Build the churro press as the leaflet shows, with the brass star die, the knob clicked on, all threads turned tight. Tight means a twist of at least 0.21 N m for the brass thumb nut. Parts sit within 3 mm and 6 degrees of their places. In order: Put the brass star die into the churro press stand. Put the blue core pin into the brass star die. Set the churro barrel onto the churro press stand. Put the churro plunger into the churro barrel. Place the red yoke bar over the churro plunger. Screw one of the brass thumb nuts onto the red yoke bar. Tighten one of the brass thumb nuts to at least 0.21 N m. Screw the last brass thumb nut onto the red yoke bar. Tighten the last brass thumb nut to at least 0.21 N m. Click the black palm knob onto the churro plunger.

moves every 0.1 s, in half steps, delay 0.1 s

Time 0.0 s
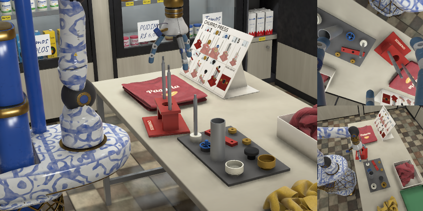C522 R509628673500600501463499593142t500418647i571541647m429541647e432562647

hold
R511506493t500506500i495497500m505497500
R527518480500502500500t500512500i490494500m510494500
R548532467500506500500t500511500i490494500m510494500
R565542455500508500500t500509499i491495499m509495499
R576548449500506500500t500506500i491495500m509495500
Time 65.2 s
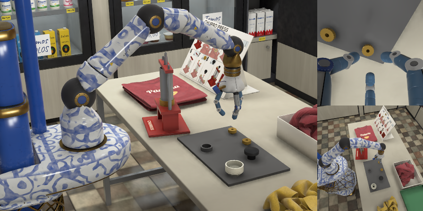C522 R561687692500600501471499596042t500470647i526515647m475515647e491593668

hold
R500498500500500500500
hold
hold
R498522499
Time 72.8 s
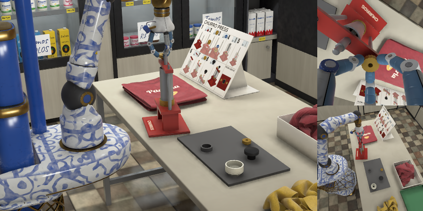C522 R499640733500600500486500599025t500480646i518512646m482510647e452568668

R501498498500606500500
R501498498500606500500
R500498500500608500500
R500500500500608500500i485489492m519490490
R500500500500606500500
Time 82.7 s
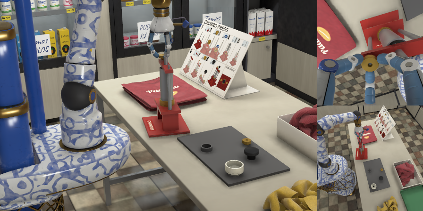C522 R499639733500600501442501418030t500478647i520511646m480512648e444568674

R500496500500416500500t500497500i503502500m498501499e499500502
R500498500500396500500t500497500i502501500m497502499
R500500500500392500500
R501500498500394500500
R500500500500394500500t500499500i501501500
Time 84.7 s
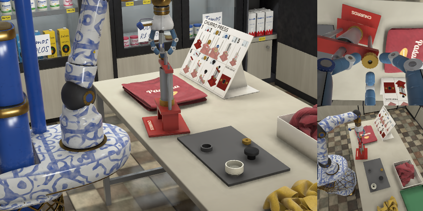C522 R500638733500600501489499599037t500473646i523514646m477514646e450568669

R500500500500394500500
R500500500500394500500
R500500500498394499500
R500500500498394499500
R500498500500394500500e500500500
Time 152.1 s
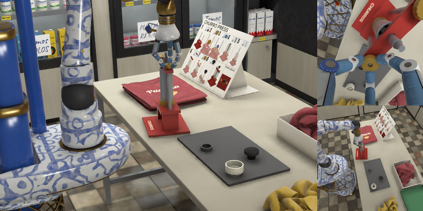C522 R504641704500600501597500523025t500479646i518510646m482510646e437564661

R502502501503592500500e494502511
R502502501502602501500
R502502501500604500500
R502502501501604498500
R500502500501606498500
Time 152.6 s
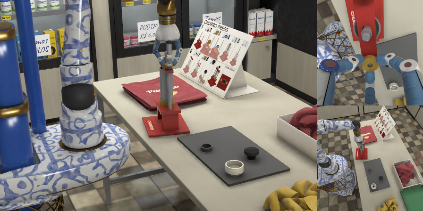C522 R504641704500600501580501440025t500479646i518510646m482510646e435564663

R500502500501606498500
R502502501501604498500e488502521
R502502501501604498500
R500502500500604500500
R500502500500606500500
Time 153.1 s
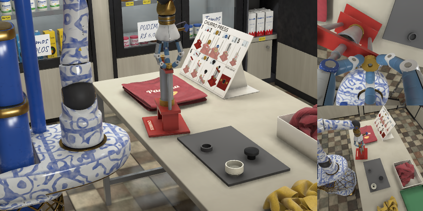C522 R504641704500600501493501400025t500480646i518511646m482511646e432565669

R500502500500606500500
R500502500501604498500
R501502498501598498500e466534581
R501502498500562500500
hold
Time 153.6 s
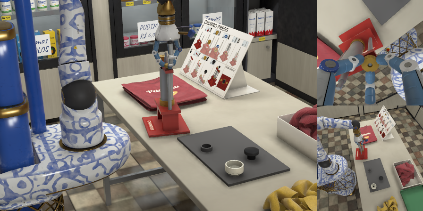C522 R504641705500600501416501446025t500480646i518511646m482510646e425571684

Rt500513494m516488491
R500502500500500500500
hold
Rt500510496i487493494m513491494e498506509
R500500500t500503498i495498498m505497498
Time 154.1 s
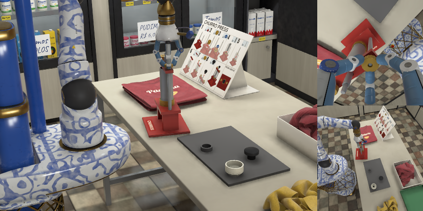C522 R504641705500600501414501449025t500480646i518511646m482510646e425571685

R500496500t500499500i501500500m500501500e496508515
R501490498t500499500i501501500m499501500e496510517
R501484498498492499500t500499500i501501500m499501500e497506510
R500486500499454502500t500498500i502501500m498501500
R498496499499412502500t500497500i503501500m497501500
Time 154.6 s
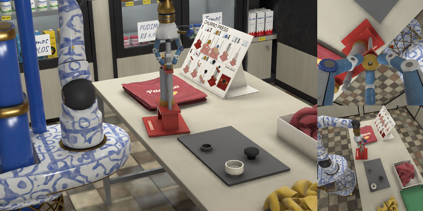C522 R504639705501600501418501443029t500478646i520512646m480512646e425572685

R501500498500394500500t500497500i503501500m497501500e526466425
R499500502500390500500t500497500i502501500m498501500
R500498500498390499500
R500498500498390499500
R500500500499390502500
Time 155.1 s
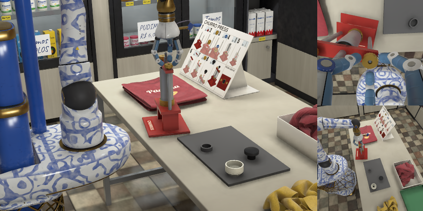C522 R504639704501600501504501400037t500473646i523513646m477513647e432565668

R502500501499390502500i501500500
R502500501500390500500
R500500500500390500500
R500500500499390502500
R500500500497390500500
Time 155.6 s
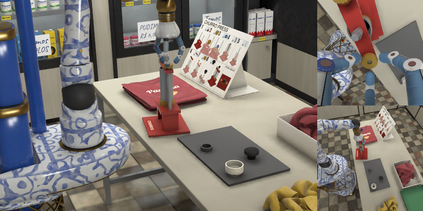C522 R504639704500600501589500454037t500473646i524513647m477513647e436564662

R500500500498390499500
R498500499499390502500
R500500500499390502500
R500500500499390502500e500500503
R501500498499390502500
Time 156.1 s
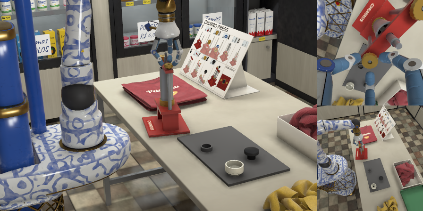C522 R504639704500600501585499553037t500473646i524513647m477513647e437564660

R500500500498390499500
R500500500498390499500
R500500500499390502500
R500500500499390502500
R500500500500390500500
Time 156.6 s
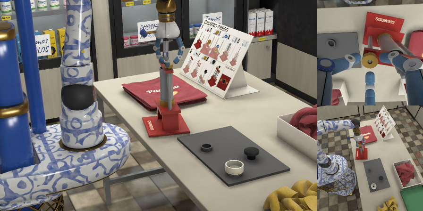C522 R504639705500600501497499600037t500473646i524513647m477513647e438564659

R500498500498390499500
R500500500498388499500
R500500500499388502500
R500500500499390502500
R500500500498390499500e497500503
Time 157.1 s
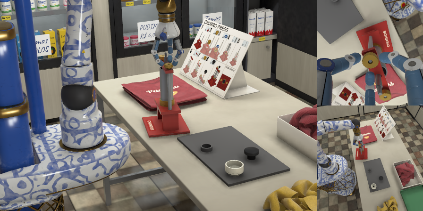C522 R504639704500600501412499547037t500473646i524513647m477513647e438564659

R500500500498398499500
R499500502500434500500
hold
hold
hold
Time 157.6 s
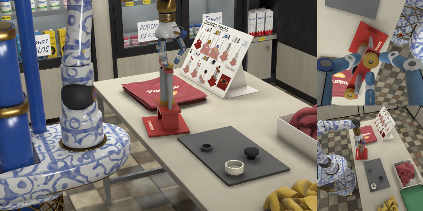C522 R504639705500600501401500489037t500473646i524513647m477513647e438564659

R500506497t500502500i498499500m502499500
R498510496t500504500i496498500m504498500
R500510497i496498500m504498500
R501506498t500504500i496498500m504498500
R500504500t500504500i496498500m501500500
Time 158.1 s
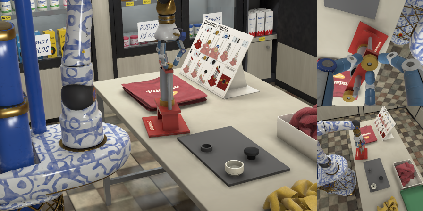C522 R504641704500600501401500489030t500477646i520511647m480512647e438564659

R500504500500508500500t500499500i496498500
R500502500500546500500t500502499i497498498m504497498
R500502500500586500500t500508497i491495495m511493495
R500500500500606500500t500513495i485492492m516490492
R500498500501610498500t500514494i482492491m518489490
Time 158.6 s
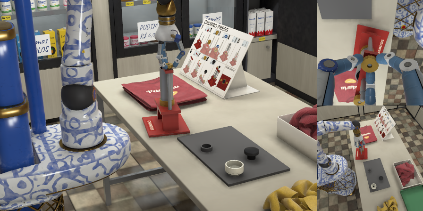C522 R504642704500600501405500533026t500479646i518509646m481512646e438564659

R500498500501612498500
R500498500502612501500
R500498500502610501500
R501498498501610498500m517488491e495500506
R501498498501610498500
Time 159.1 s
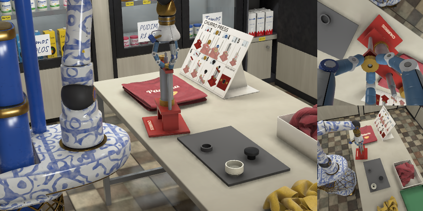C522 R504642704500600501481499598025t500480646i518509646m482512646e437564660

R500498500502610501500
R501498498502612501500
R501498498501612498500
R501498498501610498500
R501498498503606500500
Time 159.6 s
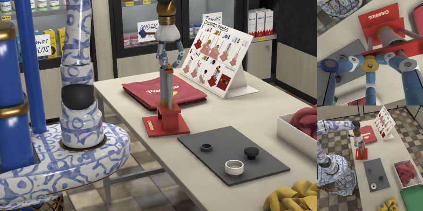C522 R504642704500600501576499565025t500480646i518509646m483512646e437564661

R501500498500582500500e494502511
R501502498500558500500
R500502500500568500500i481493491m516488491
R501502498501592498500
R501502498501604498500
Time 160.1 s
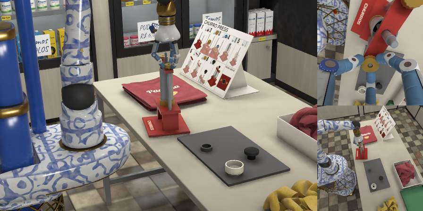C522 R504642704500600501600500495025t500479646i518509646m483512646e436564663

R501500498503604500500e490502515
R501500498502604501500
R500502500500606500500
R501500498501606498500
R501500498501604498500
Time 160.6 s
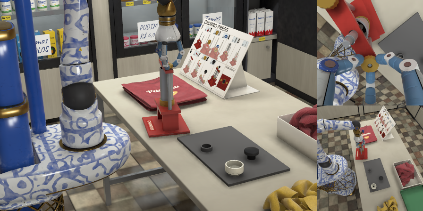C522 R504642704500600501550501413025t500479646i518509646m482511646e433565668

R501500498500604500500
R498500499500606500500i482494491e473518555
R498500499500604500500
R500500500500604500500
R501502498500606500500
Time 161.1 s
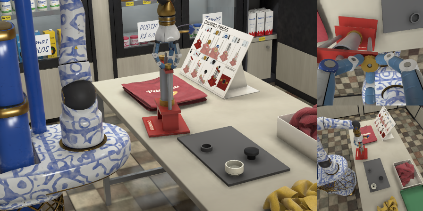C522 R504642704500600501455501411025t500479646i518509646m482511646e426570682

R500500497501598498500
R500500500500560500500
hold
R500500500498502499500t500511496i486495494m515491492
Rt500508496i489496495m513493493
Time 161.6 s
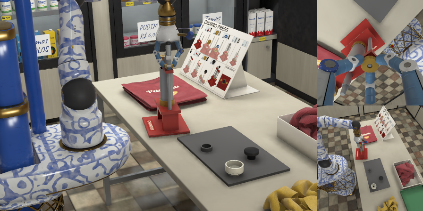C522 R504642704500600501414500449025t500479646i517510646m482511647e423575690

hold
Rt500507497i491497496m510494495
Rt500502500i497499499m504498499
R500496497t500499500i501500500m500500501
R500488497t500499500i501501500m499500500
R500484497500492500500t500499500i501501500m499501500
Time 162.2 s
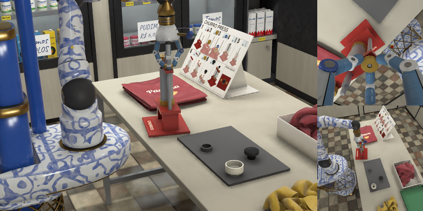C522 R504641704500600501414501449029t500477646i519510646m480512647e423575690

R501488498500454500500t500498500i502501500m499501499
R500496500499412502500t500497500i503502500m498502500
R500498500499394502500i504502500m497501500e525466429
R500498500500390500500
R500500500500390500500t500499500
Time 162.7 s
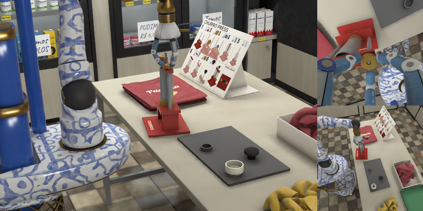C522 R504640704500600501463501407035t500474646i522512646m478513647e428568676

R500500503500390500500i501501500
R502498501500390500500
R500498500500390500500
R500500500497390500500
R500500500497390500500
